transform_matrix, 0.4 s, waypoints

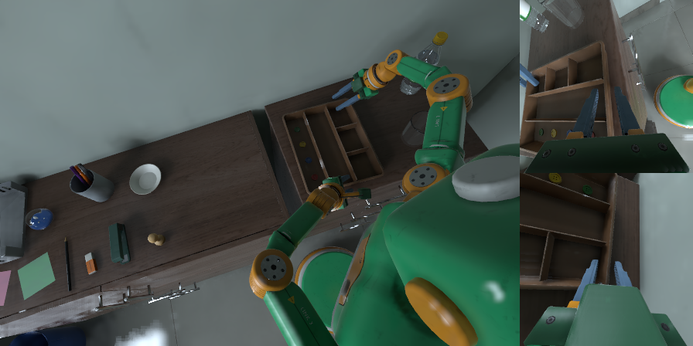R 323 -518 30, 53 14 -83, 64 -71 29, 31. L 189 -250 31, -21 -62 -76, -61 69 -40, 30. Camera 232 66 784, 26 -29 -92, -88 -46 -10
right matrix: 0.550 0.643 0.533 0.323 0.691 -0.709 0.142 -0.518 0.469 0.291 -0.834 0.030; gripper: 0.031
left matrix: -0.767 -0.606 -0.210 0.189 -0.374 0.689 -0.621 -0.250 0.521 -0.398 -0.755 0.031; gripper: 0.030

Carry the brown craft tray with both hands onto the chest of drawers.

right matrix: 0.547 0.644 0.535 0.322 0.695 -0.706 0.139 -0.518 0.467 0.296 -0.834 0.031
left matrix: -0.767 -0.606 -0.209 0.188 -0.373 0.686 -0.624 -0.250 0.522 -0.402 -0.753 0.032; gripper: 0.031
